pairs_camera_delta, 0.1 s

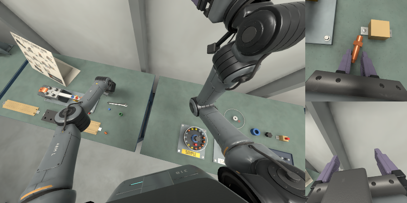R 154 -302 265, -21 -88 44, 98 -20 6, 94. L -408 -88 879, -54 7 84, 34 -89 30, 26. Base. Camera 826, 0 -31 -95

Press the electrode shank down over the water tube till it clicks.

R: position x=+0 y=+0 z=+0 | L: position x=-1 y=-1 z=+1 rotation rx=+0.0 ry=-0.1 rz=+0.0 grip=-26 | base forward=+0 left=+0 turn_left=+0.0
